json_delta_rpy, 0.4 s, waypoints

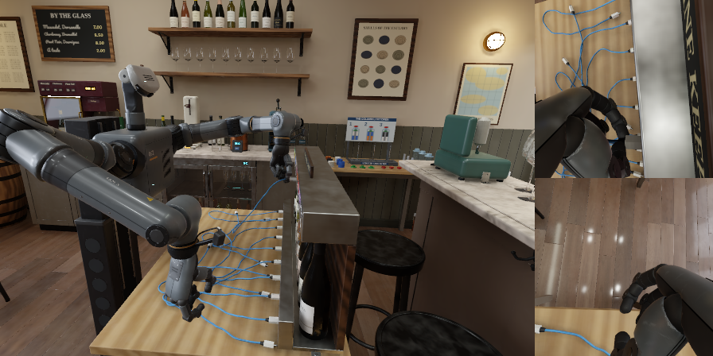R 424 -460 179, 34 50 -80, -41 -69 -60, 11, tips 17 27 107, 26 66 109, 6 43 75, -13 41 67. L 608 21 333, 33 -61 -72, 45 -57 69, 0, tips 15 -43 106, 25 -59 110, 6 -45 63, -14 -43 56. Base. Camera 601 -997 636, -7 96 -28, 100 8 2

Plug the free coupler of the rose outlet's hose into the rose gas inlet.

{"right": {"position": {"x": 1.4, "y": -0.3, "z": -1.3}, "rotation": {"roll": 0.0, "pitch": 0.1, "yaw": 0.0}, "thumb": {"thumb_x": -0.1, "thumb_y": 0.1, "thumb_z": 0.0}, "index": {"index_x": -0.3, "index_y": 0.1, "index_z": -0.5}, "middle": {"middle_x": 0.0, "middle_y": -0.2, "middle_z": -0.3}, "ring": {"ring_x": -0.3, "ring_y": 0.0, "ring_z": -0.7}}, "left": {"position": {"x": -0.9, "y": -0.4, "z": -0.1}, "rotation": {"roll": 0.2, "pitch": 0.1, "yaw": -0.5}, "grip": 0.10, "thumb": {"thumb_x": 2.2, "thumb_y": 15.4, "thumb_z": 2.5}, "index": {"index_x": 0.9, "index_y": -6.7, "index_z": -1.0}, "middle": {"middle_x": 0.0, "middle_y": 1.3, "middle_z": 9.8}, "ring": {"ring_x": 0.1, "ring_y": 3.1, "ring_z": 8.6}}, "base": {"forward": -0.1, "left": 0.0, "turn_left": 0.0}}
